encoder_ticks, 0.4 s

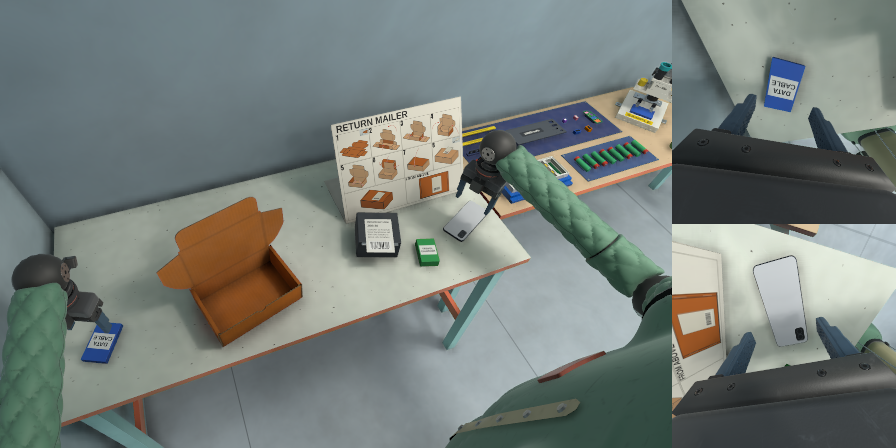R joints 1 40 3 104 41 -103 83, 612 -551 93, 0 0 -100, -97 -24 0, 85. L joints 32 43 -30 83 49 -95 -21, 807 480 100, 0 1 -100, -61 -79 -1, 74. Torso joints 839. Base. Camera 174 268 1007, 50 -37 -78, -55 -83 4
2059,2500,2080,3236,2516,873,2995,85,2408,2532,1704,2992,2608,973,1809,74,839,0,0,2048

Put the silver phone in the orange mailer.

2050,2490,2071,3212,2502,904,2983,81,2408,2532,1704,2992,2608,972,1809,74,839,0,0,2048
